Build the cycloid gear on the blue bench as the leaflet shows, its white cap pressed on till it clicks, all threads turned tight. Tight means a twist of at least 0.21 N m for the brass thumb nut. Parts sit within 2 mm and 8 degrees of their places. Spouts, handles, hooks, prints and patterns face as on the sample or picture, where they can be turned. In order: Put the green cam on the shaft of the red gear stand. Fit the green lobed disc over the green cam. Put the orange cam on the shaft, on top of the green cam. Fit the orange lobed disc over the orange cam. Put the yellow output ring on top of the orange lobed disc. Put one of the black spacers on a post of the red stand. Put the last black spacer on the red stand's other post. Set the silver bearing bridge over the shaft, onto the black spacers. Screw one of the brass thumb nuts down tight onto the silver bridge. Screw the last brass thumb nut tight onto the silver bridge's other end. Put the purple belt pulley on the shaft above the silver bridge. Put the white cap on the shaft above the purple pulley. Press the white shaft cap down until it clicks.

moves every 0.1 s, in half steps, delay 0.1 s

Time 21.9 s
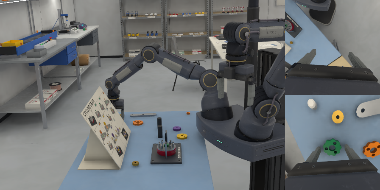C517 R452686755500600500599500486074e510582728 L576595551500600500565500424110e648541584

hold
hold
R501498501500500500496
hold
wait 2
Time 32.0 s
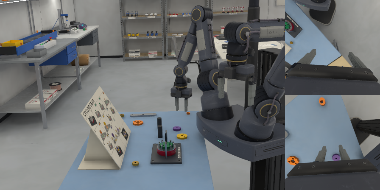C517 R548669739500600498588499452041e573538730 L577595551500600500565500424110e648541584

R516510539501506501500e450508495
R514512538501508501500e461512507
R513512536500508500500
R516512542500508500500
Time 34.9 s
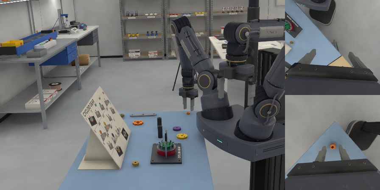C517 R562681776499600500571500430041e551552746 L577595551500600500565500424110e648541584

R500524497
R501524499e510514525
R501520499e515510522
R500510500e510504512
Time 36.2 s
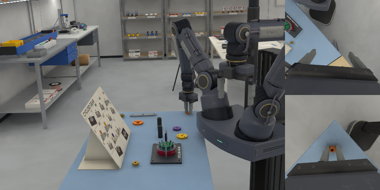C517 R562687776500600501571500429021e552555751 L577595551500600500565500424110e648541584

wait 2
R501490499
R501478496
R495466482500506500500
R487460464500512500500
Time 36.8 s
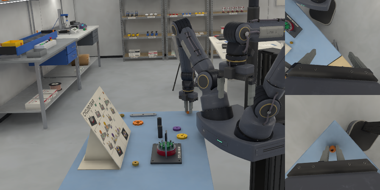C517 R562686776500600501571500429021e552553749 L577595551500600500565500424110e648541584

R478464441500520500500
R473474426499526501500
R468480416499528501500
R470482415499528499500e524472454
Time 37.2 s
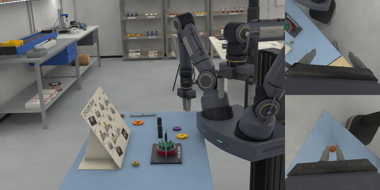C517 R559678766500600501562501422021e555545738 L577595551500600500565500424110e648541584

R471484416499528499500e530474462
R471486425500526500500e528480469
R473486429500526500500e526484475
R473486429499526501500e527486479
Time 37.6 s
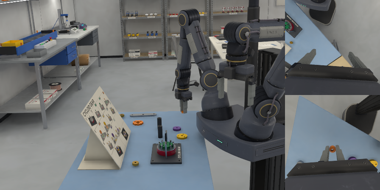C517 R551674747500600501543500410021e560540729 L577595551500600500565500424110e648541584

R474486430499524501500e526488486
R474486430500524500500e525492490
R474484430500524500500e518492489
R470482421499528501500e508492483
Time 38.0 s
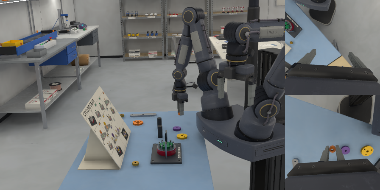C517 R546672733500600500529500404021e565538726 L577595551500600500565500424110e648541584

R467482412499530501500e497492470
R463482404500534500500
R462480397497536500500
R461478388497538500500
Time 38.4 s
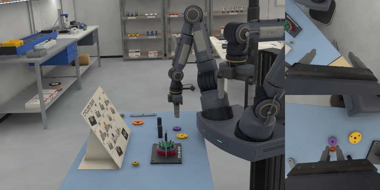C517 R540669716500600501508501400021e564536718 L577595551500600500565500424110e648541584

R461478386497536500500
R463480387497536500500
R464480385497536500500
R467480388497534500500
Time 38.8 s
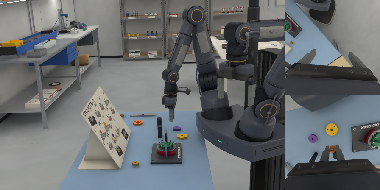C517 R530664689500600501478501403021e562535701 L577595551500600500565500424110e648541584

R470482385497532500500
R476484388497530500500
R480486389497528500500
R487488399497522500500
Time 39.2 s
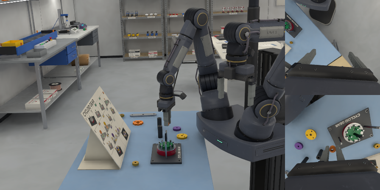C517 R523660665500600501455501411021e563537684 L577595551500600500565500424110e648541584

R494492413499516501500
R497496432499510501500
R501500455499506499500
R502502477499504499500
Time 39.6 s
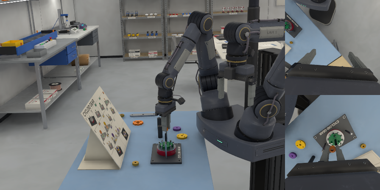C517 R521658646500600501444500417021e565540671 L577595551500600500565500424110e648541584

R501504493
hold
hold
hold
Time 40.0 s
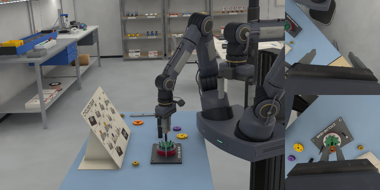C517 R521659642500600500442500418021e565541669 L577595551500600500565500424110e648541584

hold
R501500501
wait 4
R502498504
hold
R502498504
hold
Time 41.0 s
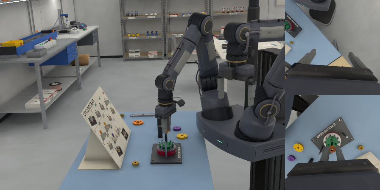C517 R521659642500600500443500418021e565541669 L577595551500600500565500424110e648541584

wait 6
R502502504
R500504506
R500504503
R500502503
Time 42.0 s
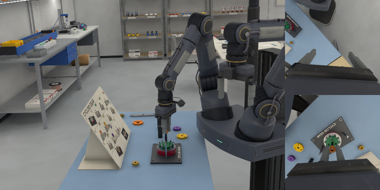C517 R521660643500600500442500418021e565541669 L577595551500600500565500424110e648541584

R500502503
R501502501
R501504501
hold
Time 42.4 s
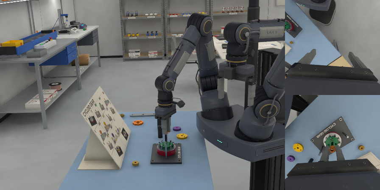C517 R521660643500600500442500418021e564542668 L577595551500600500565500424110e648541584

R502504504
R502504504
hold
hold
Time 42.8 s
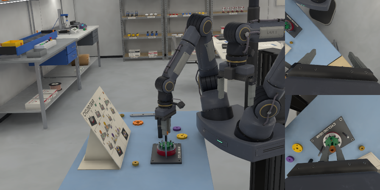C517 R521661643500600500442500418021e564542668 L577595551500600500565500424110e648541584

R503500503
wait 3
R502510504
R502522504
R503534503
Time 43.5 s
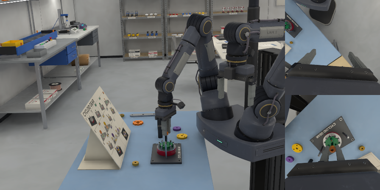C517 R521662643500600500443500418021e563542667 L577595551500600500565500424110e648541584

R503542503
R500544503
R500538503
R500526503
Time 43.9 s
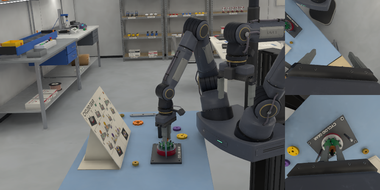C517 R521671643500600500443500418021e558546663 L577595551500600500565500424110e648541584

R500514503500500500510
R500506503500500500507
hold
hold
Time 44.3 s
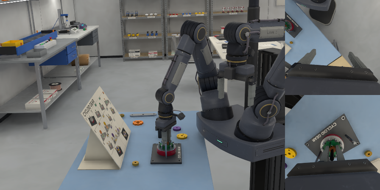C517 R521675643501600500443500418022e556548661 L577595551500600500565500424110e648541584

hold
hold
hold
hold
R501488501
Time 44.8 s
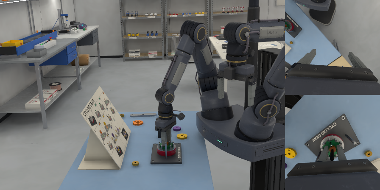C517 R521675643501600500443500418028e556548661 L577595551500600500565500424110e648541584

R503474503
R503460503
R501450501
R500446503
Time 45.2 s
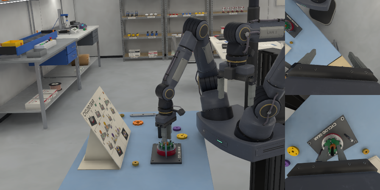C517 R521668643500600500442500418028e559546664 L577595551500600500565500424110e648541584

R499448504
R496456516
R493464529
R488476543
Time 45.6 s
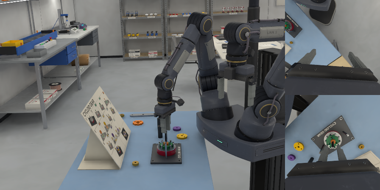C517 R520658645500600500443500418028e564541670 L577595551500600500565500424110e648541584

R484490553500500500540
R477500569500500500540
R471506588501500501540
R467514600501500501540
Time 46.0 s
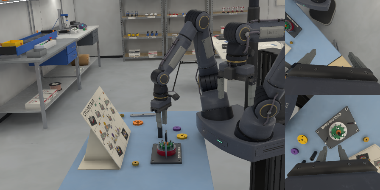C517 R516656657500600500443500418043e563538678 L577595551500600500565500424110e648541584

R465520609500502500531
R461524616
R461524616
R462524615
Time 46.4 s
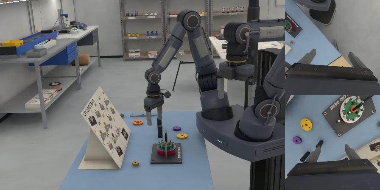C517 R508661681501600500442500419081e554539688 L577595551500600500565500424110e648541584

R465522612
R464522611e456518539
R462522612
R462524615501502501500
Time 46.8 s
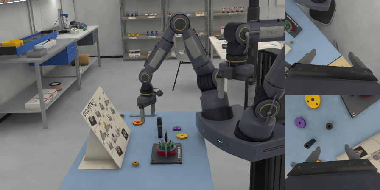C517 R499666705500600500442500419081e544542699 L577595551500600500565500424110e648541584

R464524613
R464526613
R465528609
R471532596500502500500
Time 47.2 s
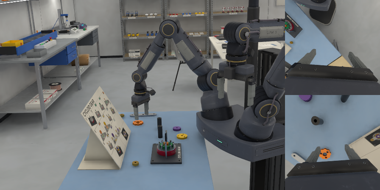C517 R491672730500600500441500419081e534548709 L576595551500600500565500424110e648541584

R476534579
R484532556
R491526530
R496518513
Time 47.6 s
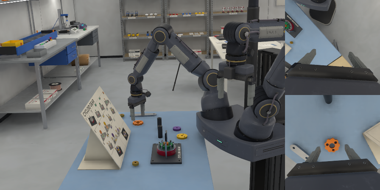C517 R486679745501600500441500420081e525557718 L576595551500600500565500424110e648541584

R499508504
R501502501
hold
hold
hold
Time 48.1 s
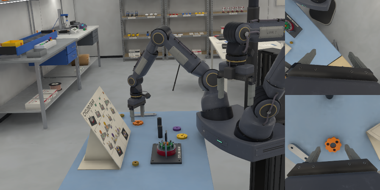C517 R486681746500600500441500420081e523559719 L577595551500600500565500424110e648541584

hold
hold
hold
R503498497
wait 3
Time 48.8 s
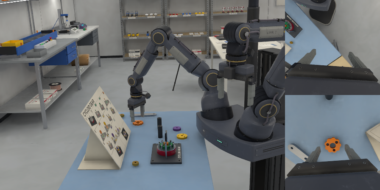C517 R486681746500600500441500420081e523559719 L577595551500600500565500424110e648541584

R501506499
R503514497
R503520497
R503520497
R501516499
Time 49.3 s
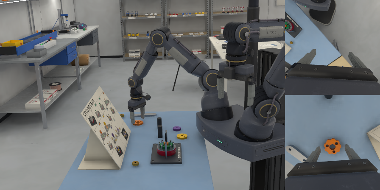C517 R486683745500600500441500420081e522561719 L576595551500600500565500424110e648541584

R501508501
hold
hold
R501498499500500500475
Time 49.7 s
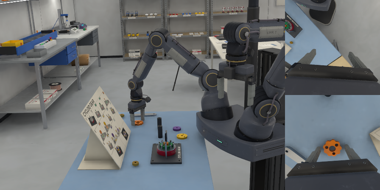C517 R486686745500600500441500420081e521562720 L576595551500600500565500424110e648541584

hold
hold
hold
hold
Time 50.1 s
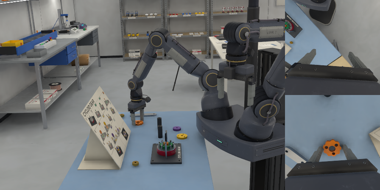C517 R486686745500600500441500420062e521562720 L576595551500600500565500424110e648541584

hold
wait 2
R503488500
R503474497
R509458481500494500500
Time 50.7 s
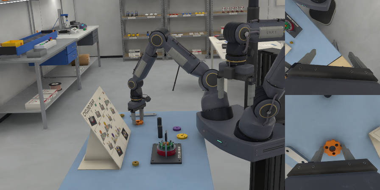C517 R486685745500600500441500420060e521562720 L576595551500600500565500424110e648541584

R517450458500488500500
R525450431500482500500
R533454408500478500500
R537462395500474500500
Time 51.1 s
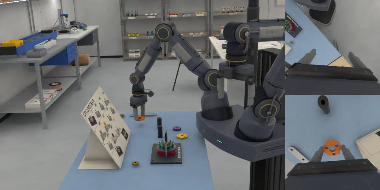C517 R490675734500600500449500414060e529553715 L577595551500600500565500424110e648541584

R541468388500472500500
R542470386500472500500e546466453
R539472389499472499500e545472457
R539472387499470499500e545476463
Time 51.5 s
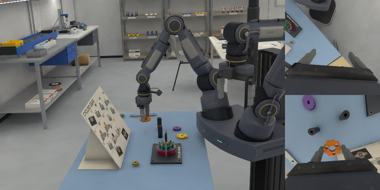C517 R498668709500600501468500405060e539544705 L576595551500600500565500424110e648541584

R541472388497472500500e542478466
R542470386499472501500e541480467
R541470385500470500500e540484466
R541470385499470499500
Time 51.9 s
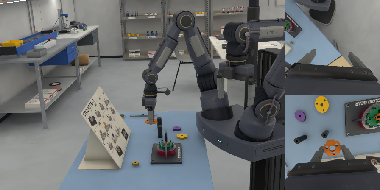C517 R506662684499600500489500401060e549539697 L577595551500600500565500424110e648541584

R541470385499470499500
R539472389500472500500
R539476392500472500500
R534486407499476499500
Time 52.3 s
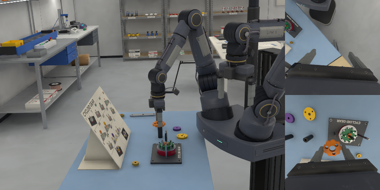C517 R515656659500600501512501401060e556538689 L577595551500600500565500424110e648541584

R528496422499480499500
R520508445497486500500
R514518467497492500500
R507516487
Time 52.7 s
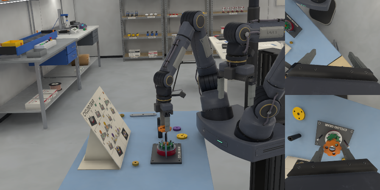C517 R520656645500600500524500403060e558539681 L577595551500600500565500424110e648541584

R501510499500498500500
hold
hold
hold
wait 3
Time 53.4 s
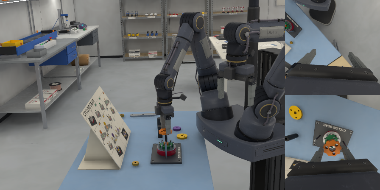C517 R520658643500600500526500403060e557540678 L577595551500600500565500424110e648541584

hold
hold
hold
R502500504
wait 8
R501506501
R503516503
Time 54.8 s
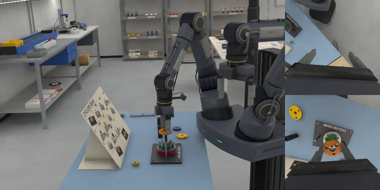C517 R521659643500600500526500403060e557540678 L577595551500600500565500424110e648541584

R503528503
R503536503
R503534503
R503528503
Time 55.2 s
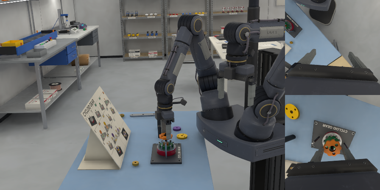C517 R521665643500600500526500403060e554542675 L577595551500600500565500424110e648541584

R501520501
R500516503
R500514503
R500514503
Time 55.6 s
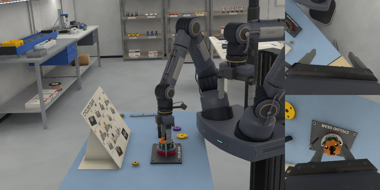C517 R521670643500600500526500403060e551545672 L577595551500600500565500424110e648541584

R501510501
R501508501499500501510
R501508501500500500507
hold
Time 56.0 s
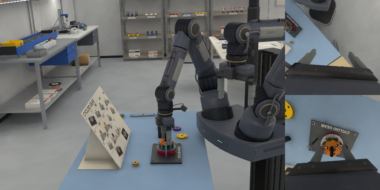C517 R521672643500600499526500403061e550546670 L577595551500600500565500424110e648541584

hold
hold
hold
hold
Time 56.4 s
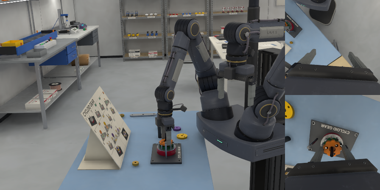C517 R521672643500600500526500403061e550546670 L577595551500600500565500424110e648541584

hold
hold
hold
hold
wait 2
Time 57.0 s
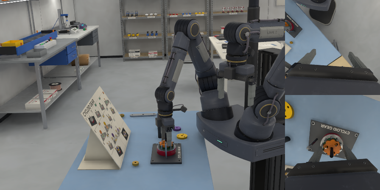C517 R521673643500600500526500403067e550546670 L577595551500600500565500424110e648541584

R500488503
R502474504
R503454503
R501438501
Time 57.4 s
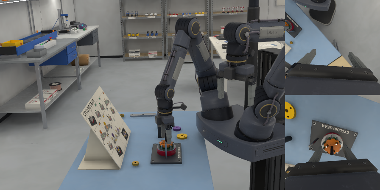C517 R521669643500600500526500403067e551545671 L577595551500600500565500424110e648541584

R499434501
R501438501
R501458501
R500476503
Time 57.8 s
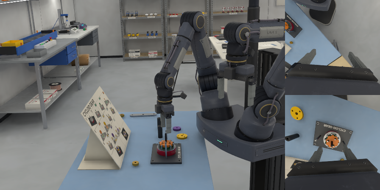C517 R521657643500600500526500403067e557539680 L577595551500600500565500424110e648541584

R501490501
R501496501
hold
hold
B497497500
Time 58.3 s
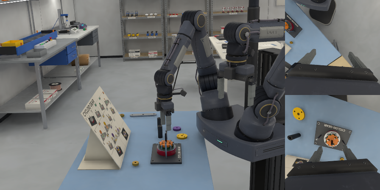C517 R521654643500600500526500403067e559538682 L577595551500600500565500424110e648541584

B490488500
R503498506499500501500 B480475501
B472465501
L503496511497500500500 B468460501
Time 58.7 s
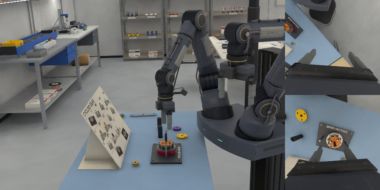C517 R522654646500600500526500404067e561538688 L578596554500600501565501424110e650541590

B470463500
B476471500
B485482500
hold
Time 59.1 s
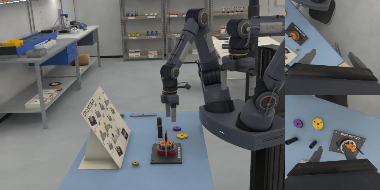C517 R528653668500600499526499404067e567538707 L585595576500600499565499424110e656541609

hold
hold
hold
hold
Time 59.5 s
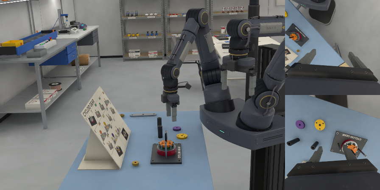C517 R529654670500600500526500404067e567538709 L585595578500600500565500424110e656541611

hold
hold
hold
R506504508500500500507
